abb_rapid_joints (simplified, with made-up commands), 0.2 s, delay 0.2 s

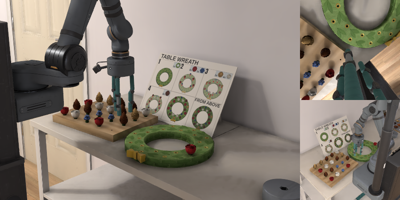R joints 69 -76 20 135 -9 29 2, 376 -116 128, 0 -1 -100, 0 -100 1, 49. Torso joints 784. Camera -645 -1271 649, 68 67 -30, 70 -71 1
MoveAbsJ [68.7,-76.3,19.6,135.3,-9.0,28.9,1.8], v10, fine, tool0;
g_MoveTo 49.0;
Set_torso [783.7];

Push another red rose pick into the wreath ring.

MoveAbsJ [63.1,-90.1,21.2,134.6,-7.4,28.1,20.1], v300, fine, tool0;
